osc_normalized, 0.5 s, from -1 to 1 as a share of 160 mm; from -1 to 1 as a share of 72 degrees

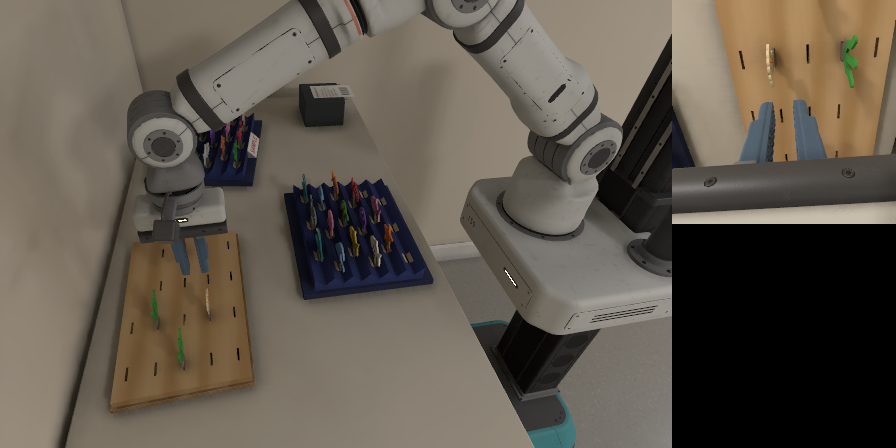R 702 75 113, -1 -1 -100, 100 2 -1, 15. Base. Camera 621 550 590, -20 -73 -65, -97 22 6

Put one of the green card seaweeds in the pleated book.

[0.360, 0.171, -0.030, 0.000, 0.000, 0.000, 0.72, 0.000, 0.000, 0.000]
